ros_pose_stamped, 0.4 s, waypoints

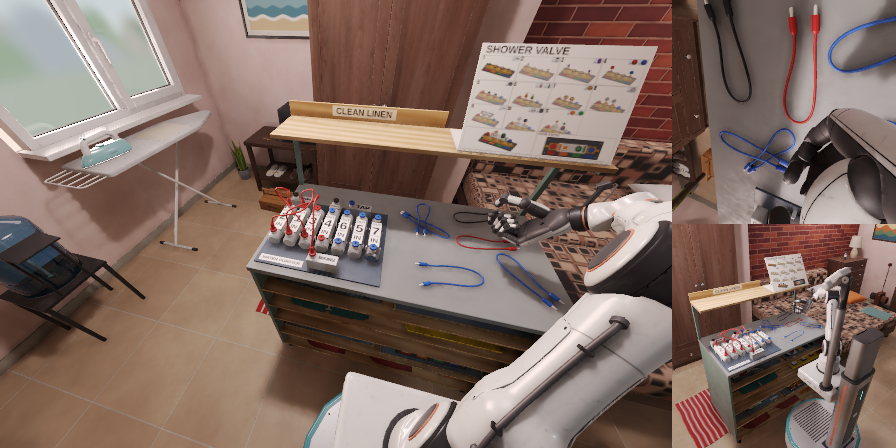R 694 -185 1071, 48 87 -5, 9 -11 -99, 16, tips 24 41 155, 24 93 156, 9 62 105, -14 57 94, -31 56 84. Base. Head 14 43. Camera 22 174 1541, 71 17 -69, 23 -97 0
pose: {position: {x: 0.6936, y: -0.1845, z: 1.0710}, orientation: {x: -0.714, y: 0.132, z: -0.216, w: 0.653}}
gripper: {position: 0.0156}
thumb: {thumb_x: 0.0241, thumb_y: 0.0407, thumb_z: 0.1546}
index: {index_x: 0.0242, index_y: 0.0933, index_z: 0.1564}
middle: {middle_x: 0.0091, middle_y: 0.0618, middle_z: 0.1051}
ring: {ring_x: -0.0140, ring_y: 0.0569, ring_z: 0.0936}
little: {little_x: -0.0305, little_y: 0.0557, little_z: 0.0843}
base: {forward: 0.0000, left: 0.0000, turn_left: 0.000}
head: {pan: 0.236, tilt: 0.757}

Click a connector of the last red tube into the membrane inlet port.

pose: {position: {x: 0.6937, y: -0.2202, z: 1.0609}, orientation: {x: -0.778, y: -0.072, z: -0.253, w: 0.571}}
thumb: {thumb_x: 0.0242, thumb_y: 0.0407, thumb_z: 0.1546}
index: {index_x: 0.0240, index_y: 0.0934, index_z: 0.1564}
middle: {middle_x: 0.0091, middle_y: 0.0618, middle_z: 0.1053}
ring: {ring_x: -0.0140, ring_y: 0.0571, ring_z: 0.0942}
little: {little_x: -0.0302, little_y: 0.0558, little_z: 0.0844}
